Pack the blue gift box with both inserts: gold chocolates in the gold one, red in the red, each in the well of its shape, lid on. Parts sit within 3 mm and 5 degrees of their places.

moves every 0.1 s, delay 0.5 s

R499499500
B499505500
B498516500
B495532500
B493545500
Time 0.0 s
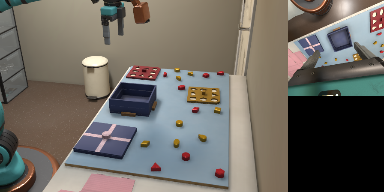C527 R470597559500600500536500593110

R499499503 B492554500
B492558500
B492556500
B493548500
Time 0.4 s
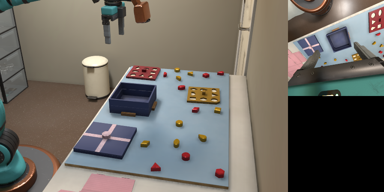C527 R471597564500600501536499593110

B495535500
B497520500
hold
hold
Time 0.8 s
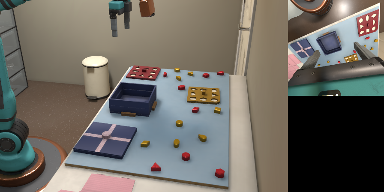C527 R476597588500600500536500593110

hold
hold
hold
hold
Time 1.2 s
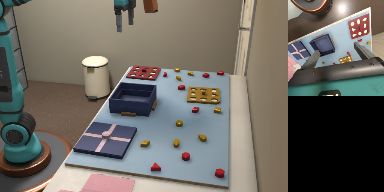C527 R479597597500600500536500593110

hold
R499499496
R500499491500499500460
R503500477500498500460
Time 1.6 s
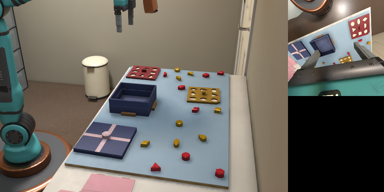C527 R479597597500600500536500593110

R505503463500496500460
R508509448500495500460
R509515439500494500460
R510523434500494499481
R510529432500494499500
R511536431499494500500
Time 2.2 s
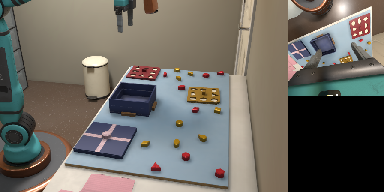C527 R479597593500600500534500594074

R511540431499494500500
R511545431499493500500
R510548431499493500500
R510551431499493500500
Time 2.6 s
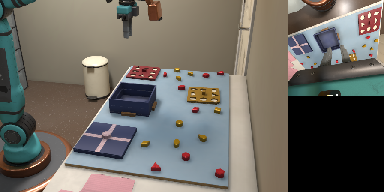C527 R483603573500600501528499596028

R511552431499494500500
R511552432499494500500
R511551432499493500500
R511550432500493500500
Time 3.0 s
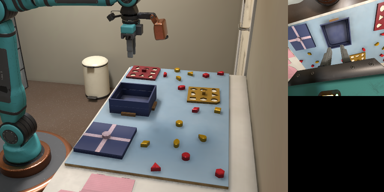C527 R487617550500600501521499598028

R511548432500493499500
R511544432499494499500
R511540433499494499500
R510534438499494500500
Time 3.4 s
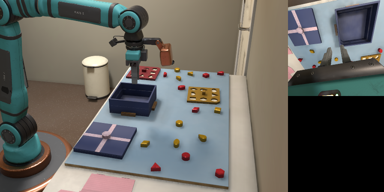C527 R491634527500600500514500599028

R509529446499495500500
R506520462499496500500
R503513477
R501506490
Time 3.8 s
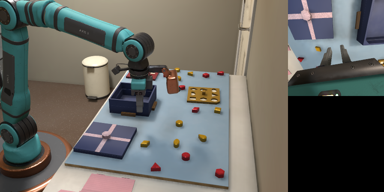C527 R495650504500600501506499600028

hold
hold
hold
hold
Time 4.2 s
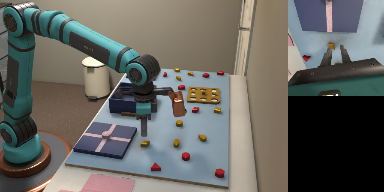C527 R498660487500600500500500600028

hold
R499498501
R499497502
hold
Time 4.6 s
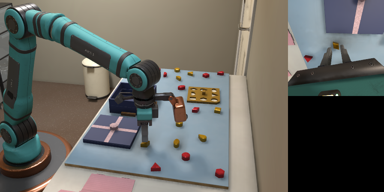C527 R498661485500600500500500600028

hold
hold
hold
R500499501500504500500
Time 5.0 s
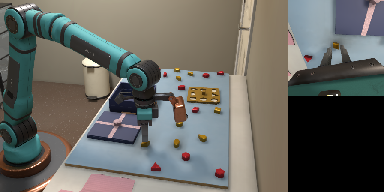C527 R498661485500600500500500600028

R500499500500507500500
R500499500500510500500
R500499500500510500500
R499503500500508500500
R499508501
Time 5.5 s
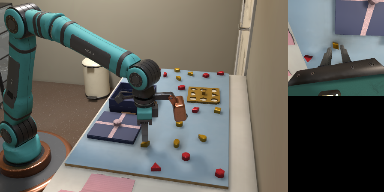C527 R498661485500600500500500600028

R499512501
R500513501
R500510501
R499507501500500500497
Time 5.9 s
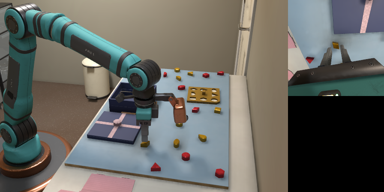C527 R499661485500600500511500599028

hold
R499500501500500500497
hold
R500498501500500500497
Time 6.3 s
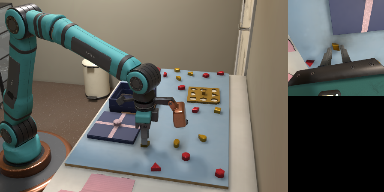C527 R499665485500600500513500599028

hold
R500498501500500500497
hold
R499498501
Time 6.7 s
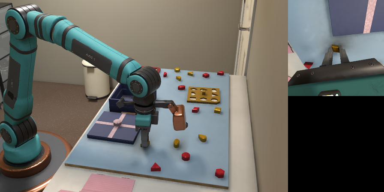C527 R498667485500600500513500599022

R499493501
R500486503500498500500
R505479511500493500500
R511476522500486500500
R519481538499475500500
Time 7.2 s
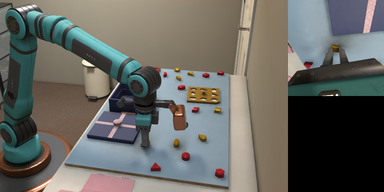C527 R499667485500600501513500599019

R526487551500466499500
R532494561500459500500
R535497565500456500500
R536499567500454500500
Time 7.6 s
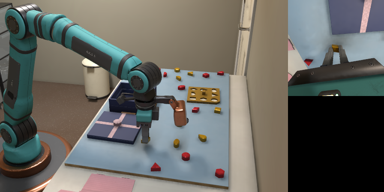C527 R501661489500600500503500600019

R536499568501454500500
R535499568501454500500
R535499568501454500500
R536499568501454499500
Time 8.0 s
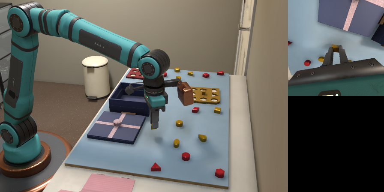C527 R511658509500600500457500590019

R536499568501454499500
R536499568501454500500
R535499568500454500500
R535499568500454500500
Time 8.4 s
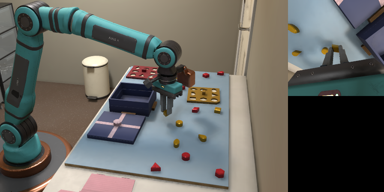C527 R522659528499600500421500561019

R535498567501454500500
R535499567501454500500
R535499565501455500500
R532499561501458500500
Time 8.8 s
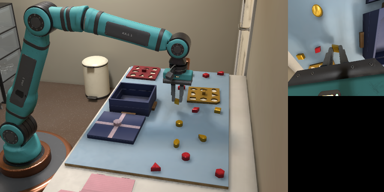C527 R536659554500600499400500504019

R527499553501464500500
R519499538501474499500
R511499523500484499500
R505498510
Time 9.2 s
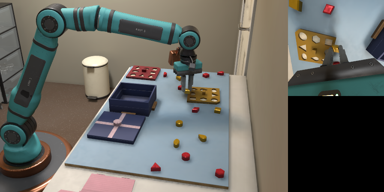C527 R546659574500600500409500458019

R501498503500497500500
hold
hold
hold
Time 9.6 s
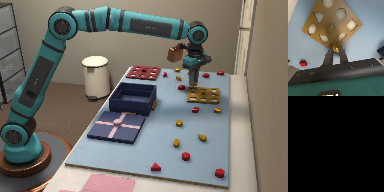C527 R554659589500600500429500430019

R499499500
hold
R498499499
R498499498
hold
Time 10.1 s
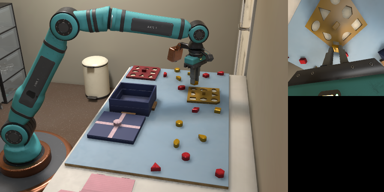C527 R555659590500600500431500428019

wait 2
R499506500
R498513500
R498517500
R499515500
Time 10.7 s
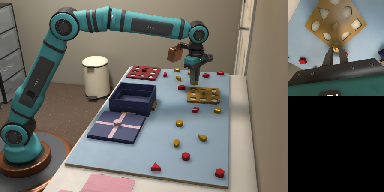C527 R555659590500600500431500428019

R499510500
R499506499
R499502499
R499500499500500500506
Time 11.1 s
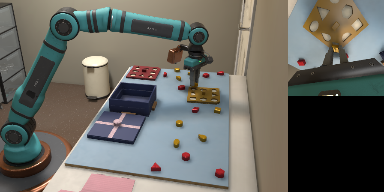C527 R555663590500600500431500428019

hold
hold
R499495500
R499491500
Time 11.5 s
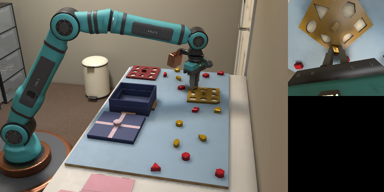C527 R555666590500600500431500428021

R498487500
R498485501500501499500
R495487508500504499500
R491491517500508500500
R485495531500513500500
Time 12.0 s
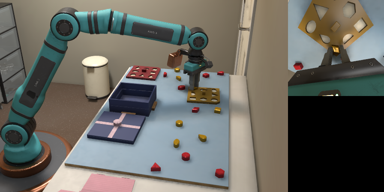C527 R555665590500600500431500428025

R481497541500518500500
R478498550501522500500
R476498553501524500500
R477499550501522500500
